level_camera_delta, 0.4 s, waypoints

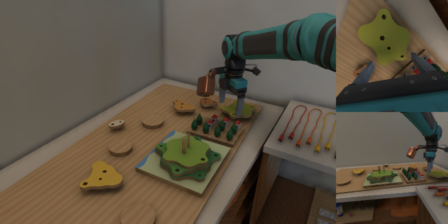R 229 487 921, 0 100 0, 38 0 -93, 101. Camera 503, 0 49 87, 100 1 0

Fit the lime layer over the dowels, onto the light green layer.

R499519500
